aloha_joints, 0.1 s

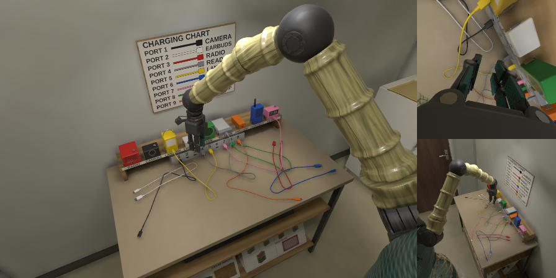R joints 145 14 -25 95 6 -46 -17, 717 -560 143, 3 -1 -100, -26 -97 0, 30. Torso joints 477. Base. Camera 477 211 852, 18 -74 -64, -98 -19 -5
[2.523, 0.244, -0.435, 1.663, 0.103, -0.796, -0.301, 0.27, 0.477, 0.000, 0.000, 0.000]

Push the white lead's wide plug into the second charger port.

[2.491, 0.244, -0.330, 1.599, 0.045, -0.820, -0.421, 0.27, 0.477, 0.000, 0.000, 0.000]
